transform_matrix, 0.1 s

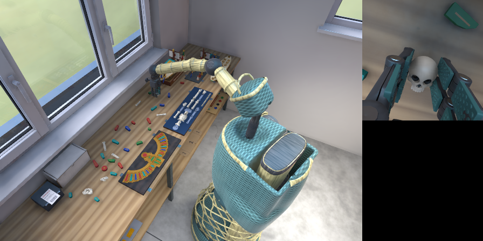R 983 -103 50, 0 0 -100, 32 -95 0, 36. Base. Camera -273 764 1348, 50 -46 -73, -67 -74 1
matrix: 0.948 0.318 0.004 0.983 0.318 -0.948 0.002 -0.103 0.004 -0.001 -1.000 0.050; gripper: 0.036
base: 0.000 0.000 0.000

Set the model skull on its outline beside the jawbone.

matrix: 0.936 0.351 0.007 0.976 0.351 -0.936 0.011 -0.102 0.010 -0.008 -1.000 0.057; gripper: 0.033
